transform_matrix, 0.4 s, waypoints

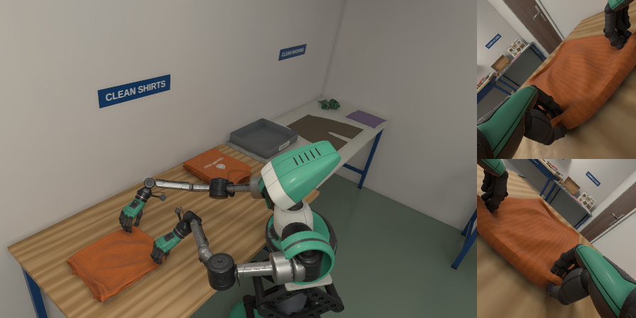R 716 -234 825, 11 16 -98, 58 79 19, 20, tips 15 27 124, 21 62 125, 4 62 125, -12 57 122, -27 64 110. L 578 -64 821, 15 7 -99, -90 -40 -17, 19, tips 15 -26 125, 21 -59 127, 4 -61 126, -13 -59 122, -28 -63 109. Base. Camera 503 989 1964, -17 -84 -51, -99 12 11
right matrix: -0.808 0.579 0.110 0.716 0.590 0.793 0.155 -0.234 0.003 0.190 -0.982 0.825; gripper: 0.020; thumb: 0.015 0.027 0.124; index: 0.021 0.062 0.125; middle: 0.004 0.062 0.125; ring: -0.012 0.057 0.122; little: -0.027 0.064 0.110
left matrix: 0.411 -0.899 0.148 0.578 -0.911 -0.405 0.074 -0.064 -0.006 -0.166 -0.986 0.821; gripper: 0.019; thumb: 0.015 -0.026 0.125; index: 0.021 -0.059 0.127; middle: 0.004 -0.061 0.126; ring: -0.013 -0.059 0.122; little: -0.028 -0.063 0.109
base: 0.000 0.000 0.000

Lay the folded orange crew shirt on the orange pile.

right matrix: -0.808 0.580 0.109 0.720 0.590 0.793 0.155 -0.229 0.003 0.189 -0.982 0.824; gripper: 0.000; thumb: 0.015 0.034 0.125; index: 0.021 0.055 0.125; middle: 0.004 0.054 0.125; ring: -0.012 0.050 0.122; little: -0.028 0.054 0.110
left matrix: 0.412 -0.899 0.146 0.583 -0.911 -0.406 0.073 -0.061 -0.007 -0.164 -0.986 0.820; gripper: 0.000; thumb: 0.015 -0.030 0.124; index: 0.021 -0.050 0.125; middle: 0.004 -0.052 0.125; ring: -0.013 -0.051 0.122; little: -0.028 -0.053 0.109
